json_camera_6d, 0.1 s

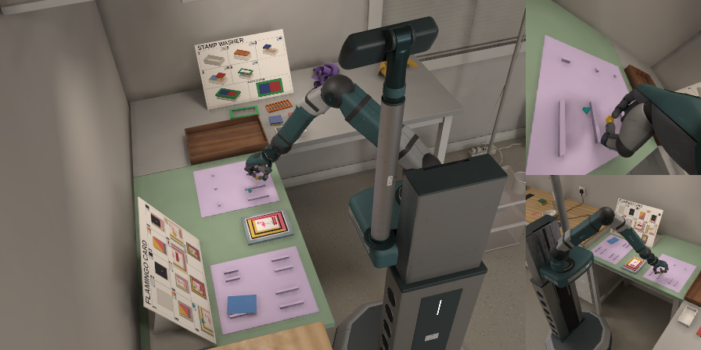R -20 13 1975, 9 72 69, -84 -32 44, 5, tips 18 32 107, 18 60 108, 6 44 69. Base. Camera 1360, -9 -74 -67
{"arm": {"position": [-0.020, 0.013, 1.975], "rotation": [-0.536, 0.617, -0.576, -0.840, -0.318, 0.440], "gripper": 0.005, "thumb": [0.018, 0.032, 0.107], "index": [0.018, 0.060, 0.108], "middle": [0.006, 0.044, 0.069]}, "base": [0.000, 0.000, 0.000]}

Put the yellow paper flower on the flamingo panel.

{"arm": {"position": [-0.020, 0.013, 1.974], "rotation": [-0.537, 0.619, -0.574, -0.839, -0.319, 0.441], "gripper": 0.001, "thumb": [0.018, 0.034, 0.105], "index": [0.019, 0.058, 0.107], "middle": [0.006, 0.044, 0.069]}, "base": [-0.059, 0.000, 0.000]}
